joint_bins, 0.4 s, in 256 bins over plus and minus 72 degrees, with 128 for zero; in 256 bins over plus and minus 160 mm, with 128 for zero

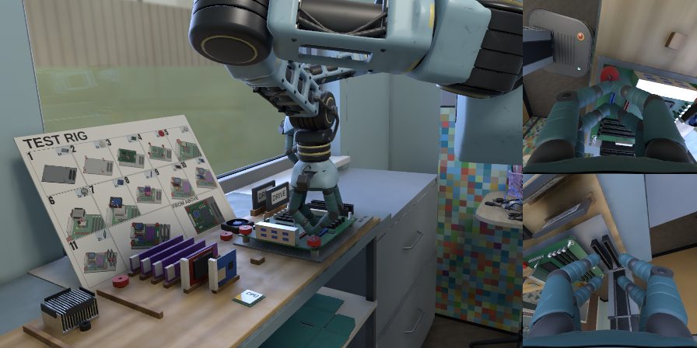R joints 97 30 -106 73 -61 90 -28, 490 -141 134, -35 14 -93, -38 -92 0, 23, tips 19 -20 131, 19 19 131, -19 19 131, -19 -19 131. L joints 107 38 -122 127 -94 61 99, 352 101 65, 2 -7 -100, 98 22 0, 0, tips 19 7 127, 19 -3 126, -19 -5 127, -19 5 127. Torso joints 676. Base. Camera -4 783 342, 56 -80 -22, -82 -56 -5

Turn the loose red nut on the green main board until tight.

128 127 128 127 128 128 128 53 128 128 128 128 128 128 128 128 128 128 128 128 128 128 127 128 131 127 73 32 128 129 128 128 127 128 128 127 129 128 129 128 127 128 128 128
